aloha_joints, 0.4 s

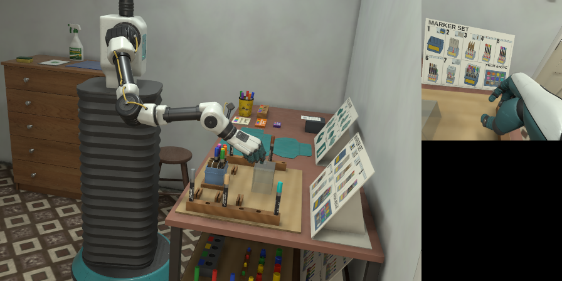R joints 16 44 81 48 -47 28, 560 -502 200, 34 33 -88, 87 -47 16, 15, tips 16 26 125, 15 68 126, 7 44 74, -10 40 66, -22 39 59. Torso joints 455. Base. Camera 411 -1879 731, -1 95 -32, 100 3 7
[0.277, 0.774, 1.422, 0.840, -0.822, 0.485, 0.16, 0.016, 0.026, 0.125, 0.015, 0.068, 0.126, 0.007, 0.044, 0.074, -0.010, 0.040, 0.066, -0.022, 0.039, 0.059, 0.455, 0.000, 0.000, 0.000]

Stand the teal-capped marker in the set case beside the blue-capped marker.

[0.433, 0.647, 1.225, 0.446, -0.794, 0.769, 0.16, 0.015, 0.026, 0.125, 0.015, 0.069, 0.126, 0.007, 0.044, 0.074, -0.010, 0.040, 0.066, -0.021, 0.039, 0.059, 0.455, 0.000, 0.000, 0.000]
